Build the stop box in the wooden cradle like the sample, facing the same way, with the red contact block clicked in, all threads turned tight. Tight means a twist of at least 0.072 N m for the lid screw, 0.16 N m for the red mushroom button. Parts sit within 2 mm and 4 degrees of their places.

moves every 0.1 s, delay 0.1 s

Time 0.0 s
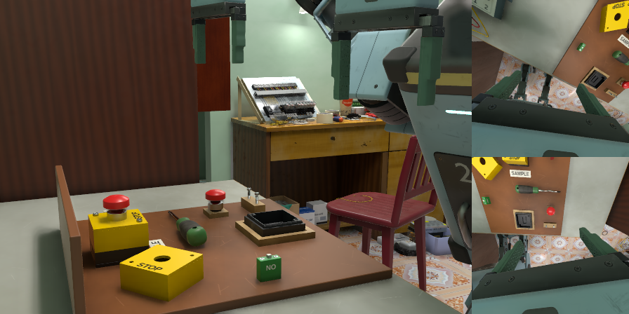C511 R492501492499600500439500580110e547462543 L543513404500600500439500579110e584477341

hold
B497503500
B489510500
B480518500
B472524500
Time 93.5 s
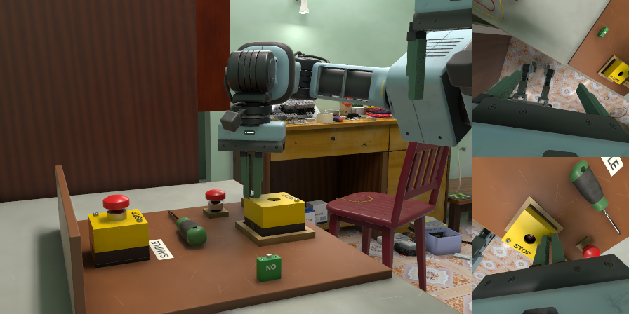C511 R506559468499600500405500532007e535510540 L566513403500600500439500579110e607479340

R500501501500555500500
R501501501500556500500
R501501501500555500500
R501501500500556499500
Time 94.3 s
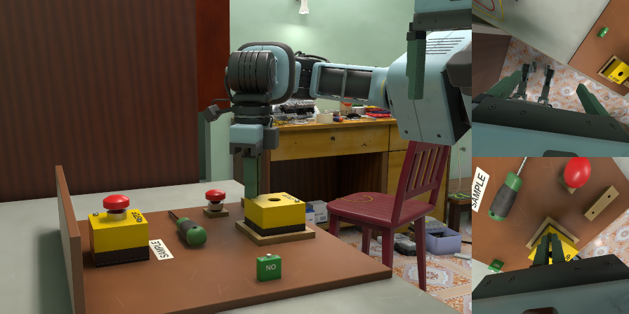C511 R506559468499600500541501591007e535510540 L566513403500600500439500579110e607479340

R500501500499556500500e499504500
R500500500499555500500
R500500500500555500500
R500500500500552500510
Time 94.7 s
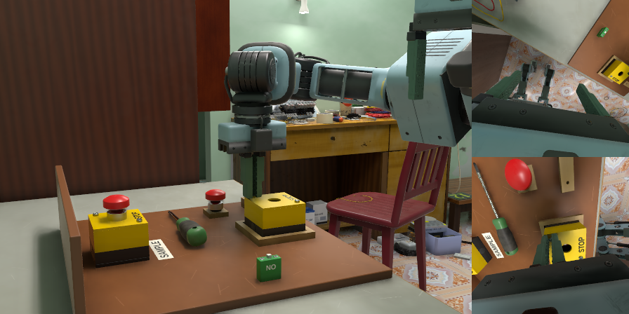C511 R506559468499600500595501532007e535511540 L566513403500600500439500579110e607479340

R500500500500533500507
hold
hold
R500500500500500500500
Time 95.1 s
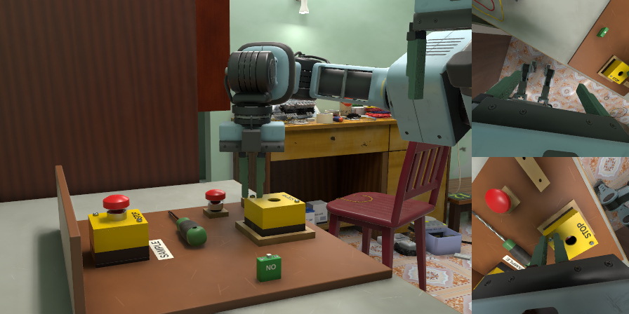C511 R506559468499600500600501492014e535510540 L566513403500600500439500579110e607479340

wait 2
R500500500500478500500
R500500500500457500500
R500500500500450500500
R500500500500449500500
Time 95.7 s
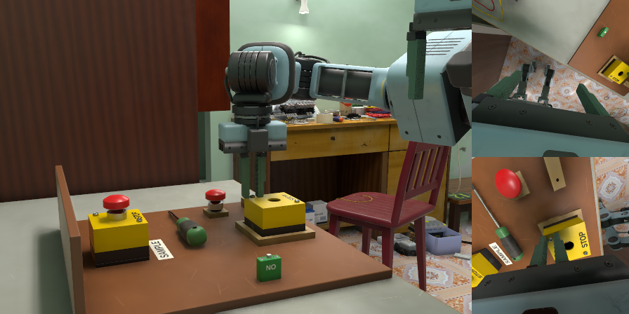C511 R507559468499600500595501533014e535510540 L566513403500600500439500579110e607479340

R500500500500449500500
R500500500500449500500
R500500500500448500500
R500500500500448500500
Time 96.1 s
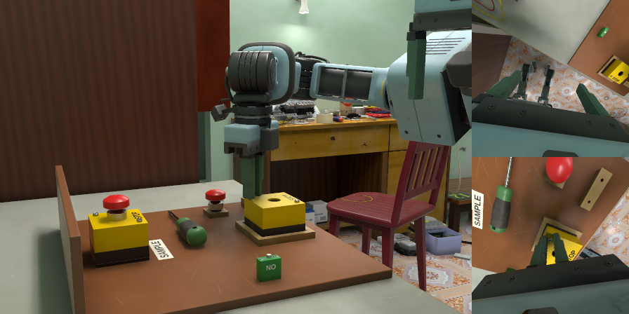C511 R506559468499600500545501589014e535510540 L566513403500600500439500579110e607479340

R500500500500449500500
R500500500500449500500
R500500500500449500500
R500500500500449500500
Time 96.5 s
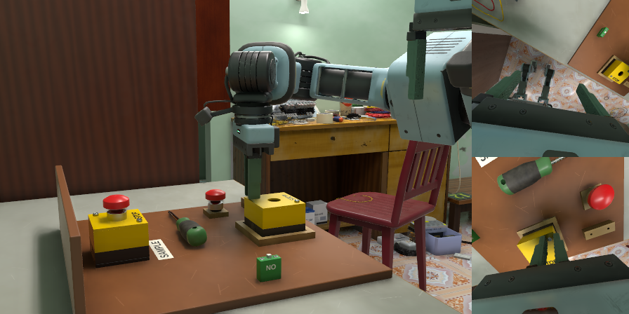C511 R506559468499600499470500595014e535510540 L566513403500600500439500579110e607479340

R500500500500449500500e499502500
R500500500500449500500
R500501500500449500500
R500500500500449500500
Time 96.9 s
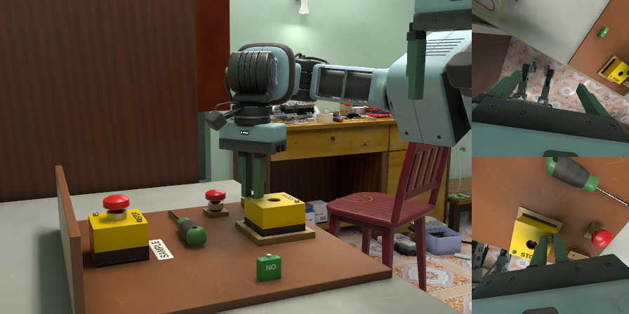C511 R507559468499600499412500548014e535511540 L566513403500600500439500579110e607479340

R500500500500449500500
R500500500500449500500
R500500500500448500500
R500500500500448500500
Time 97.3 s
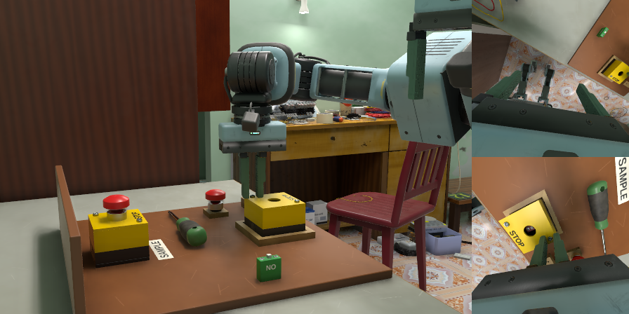C511 R507559468500600499404500473014e535511540 L566513403500600500439500579110e607479340

R500500500500449500500
R500500500500449501500
R500500500500448501500
R500500500500452500500
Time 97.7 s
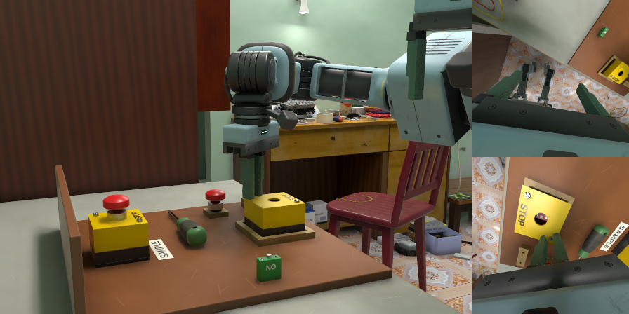C511 R507559468499600500450499413014e535510540 L566513403500600500439500579110e607479340

R500500500500471500500
R500500500500489500500
hold
R500500500500500500486
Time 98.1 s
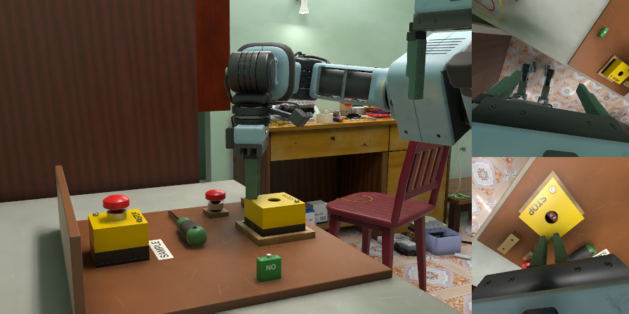C511 R507559468499600500484500401014e535510540 L566513403500600500439500579110e607479340

hold
hold
hold
R500500500500504500500
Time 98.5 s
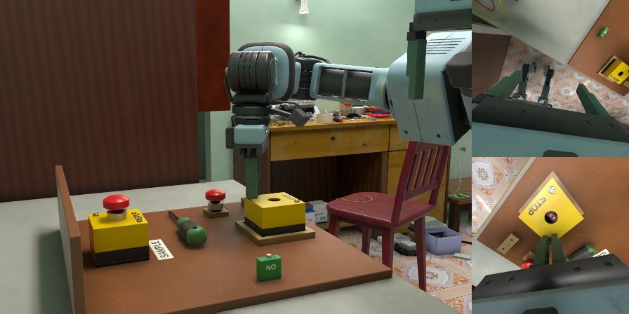C511 R507559468499600500484499401007e535510540 L566513403500600500439500579110e607479340

R500500500500523500500
R500500500500544500500
R500500501500553500500e499503501
R500500501500555500500
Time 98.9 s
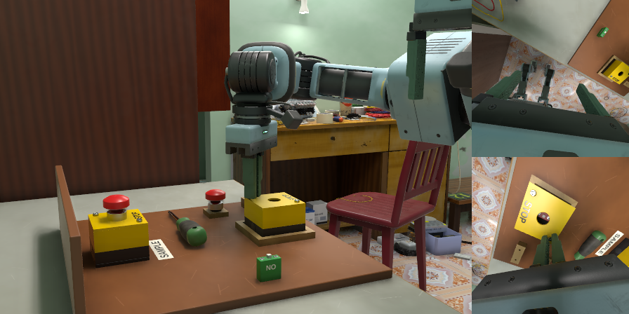C511 R507559468499600499443499418007e535510540 L566513403500600500439500579110e607479340

R500500500500555499500
R500500500500555499500
R500500500500555500500
R500500500500554500500
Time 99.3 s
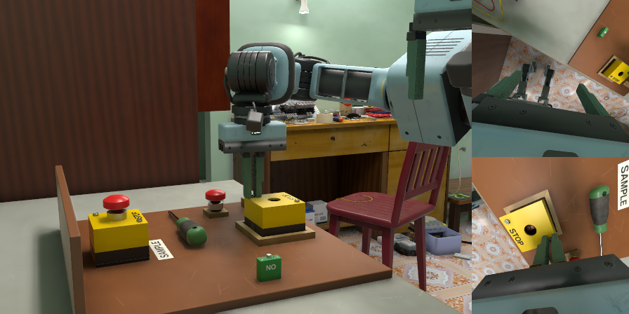C511 R507559468500600499401500486007e535511540 L566513403500600500439500579110e607479340

R500500500500555500500
R500500500500556500500
R500500500500555500500
R500500501500555500500
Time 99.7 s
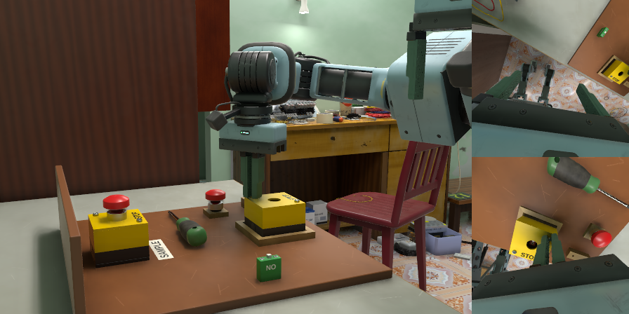C511 R507559468499600499422500563007e535510540 L566513403500600500439500579110e607479340

R500500501500556500500
R500500501500555500500
R500500500500555499500e499503500 Le500499500
R499501500500555500500
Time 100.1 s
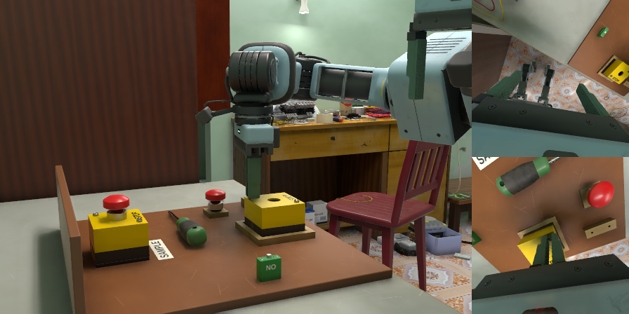C511 R507559468499600499492501600007e535510540 L566513403500600500439500579110e607479340

R499501501500556500500
R500500501500552500510
R500500501500533500507
R500500500500512500500
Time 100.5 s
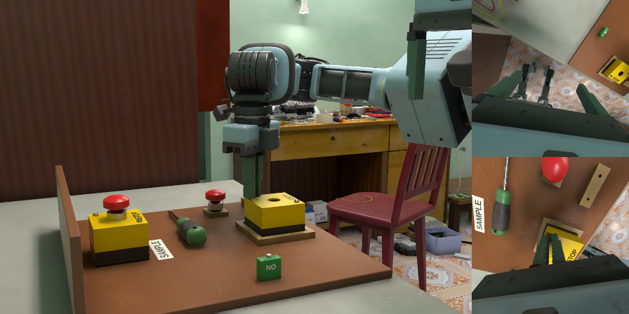C511 R506559468499600499564501577014e535511540 L566513403500600500439501579110e607478340

R500500500500502500500
hold
hold
R500495499500489500500
R499490500500476500540
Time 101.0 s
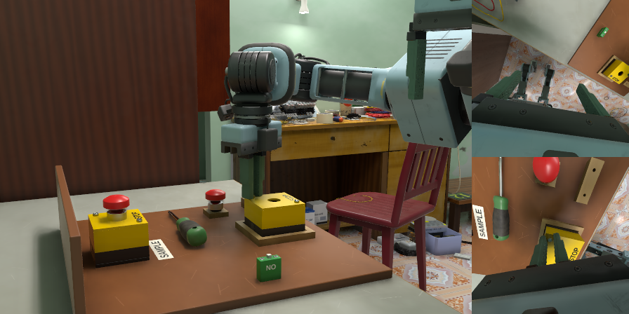C511 R506559468499600500567501574014e535511540 L566513403500600500439500579110e607478340

R495490506500465500540
R491493513500456500540
R488496516500453500528
R487498517500452500500
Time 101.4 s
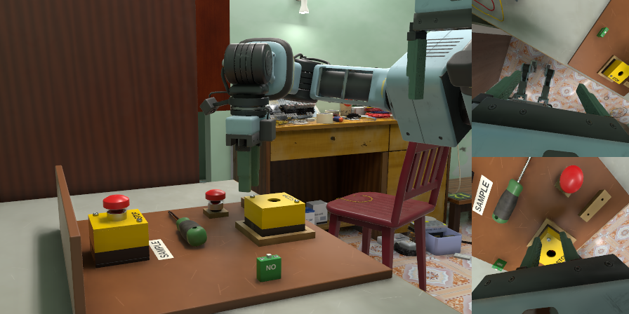C511 R504555471499600499524501597044e536512541 L566513403500600500439500579110e607478340

R487500517500452500500
R487501517500451500500
R487502516501452501500
R487503517501452501500
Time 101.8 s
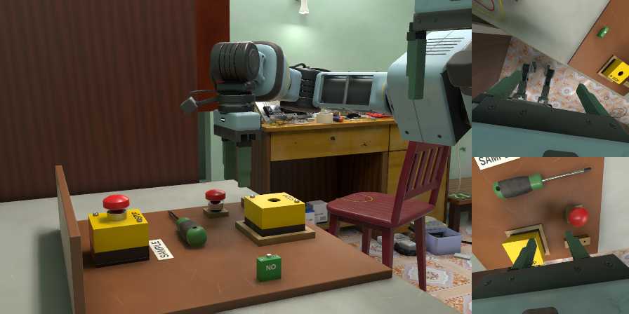C511 R499554478500600499454501589058e538518543 L566513403500600500439500579110e607478340

R487503517500451500500
R487503517500451500500
R487504516500452500500
R488506515501454501500
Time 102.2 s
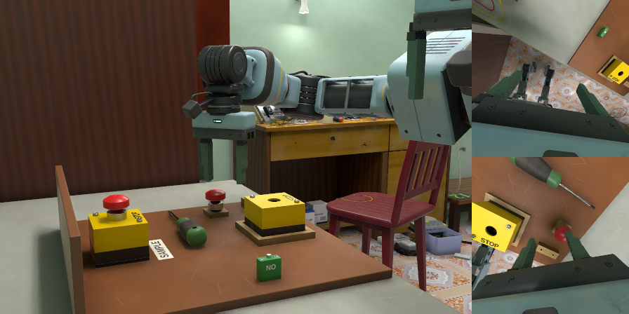C511 R493556486500600499407500536058e540522544 L566513403500600500439500579110e607478340

R492506511501463501500e503503502
R495506507500474500500e503499503
R497504504500486500500e501499501
R499501501e500501500
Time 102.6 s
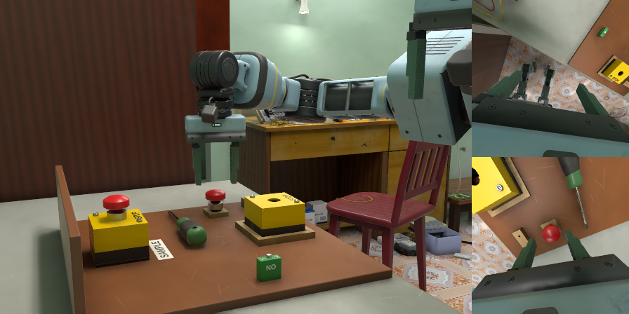C511 R489558491499600499402499481058e541523545 L566513403500600500439500579110e607478340

hold
hold
R500507499
R500513499
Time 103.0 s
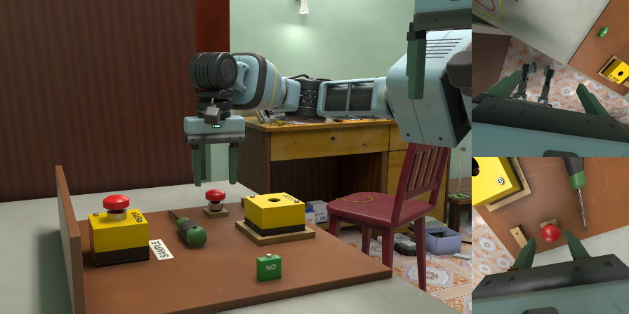C511 R489558491499600499403499477058e541524545 L566513403500600500439500579110e607479340

R500516500
R500514500
R500510500
R500506500
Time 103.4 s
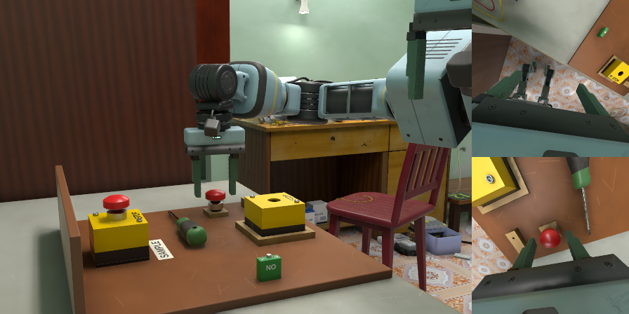C511 R489564491499600499403499477058e542525546 L566513403500600500439500579110e607479340

hold
hold
R500500500500500500477
hold
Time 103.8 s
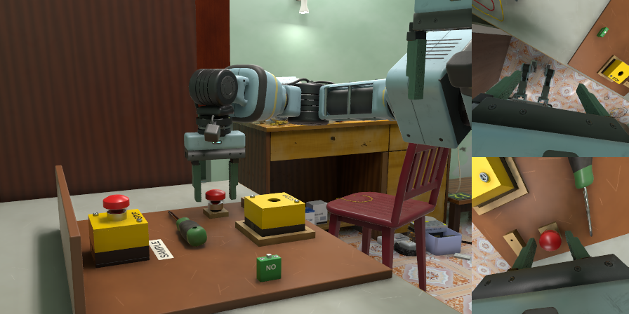C511 R489566491499600499403499477058e542526546 L566513403500600500439500579110e607479340

hold
hold
hold
hold
R500492500500490500500
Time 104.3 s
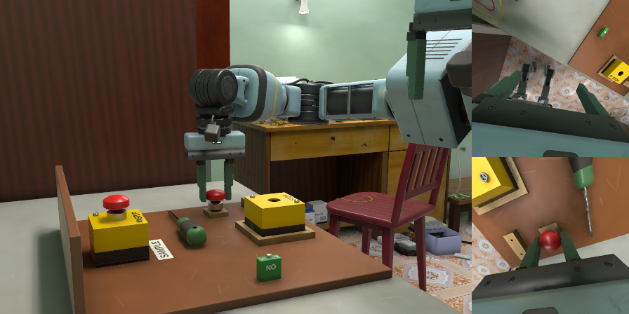C511 R489566491499600499403499477038e542526546 L566513403500600500439500579110e607479340

R501484499500478500500
R503477496500466500500
R507474493500458500500
R512476487500455500500
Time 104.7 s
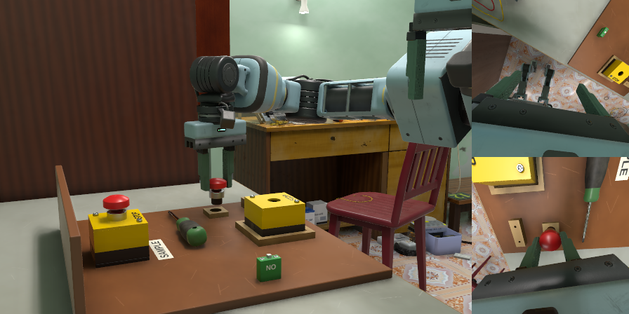C511 R490559490499600499418499442038e541524545 L566513403500600500439500579110e607479340

R517481483500455500500
R520486481500455500500
R521489479500454500500
R521492478500454500500
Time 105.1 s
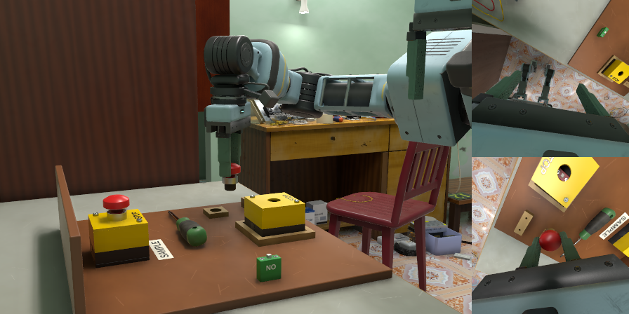C511 R498551482499600500473499404038e539520544 L566513403500600500439501579110e607479340

R521493478500454499500
R522494478500455499500
R522495478499455500500
R522497478499455500500
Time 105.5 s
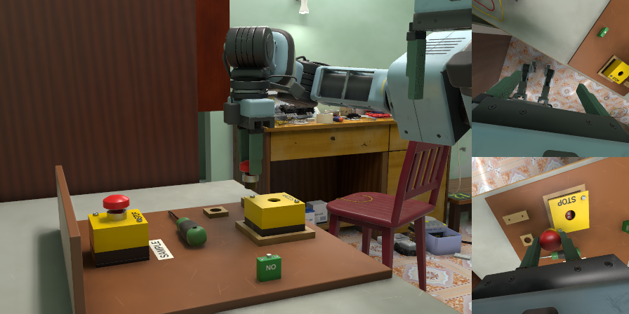C511 R507548473499600500541501409038e537513542 L566513403500600500439501579110e607479340

R522499479500456500500
R517502484500466499500
R511504489500476499500
R505503495500487500500
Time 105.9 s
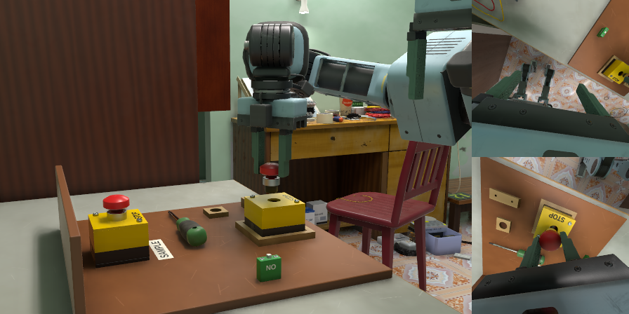C511 R515548465499600500584501446038e535506539 L566513403500600500439500579110e607479340

hold
hold
hold
hold
R499503500500496500500
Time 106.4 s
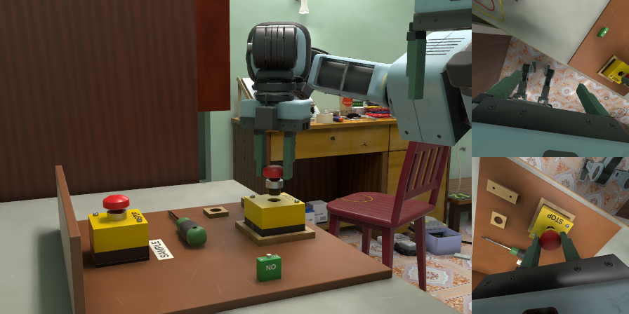C511 R516549464499600500588501452038e534505538 L566513403500600500439500579110e607479340

R500505500500491500500
R500505501500492500500
R500504500500495500500
R500507500500497500500
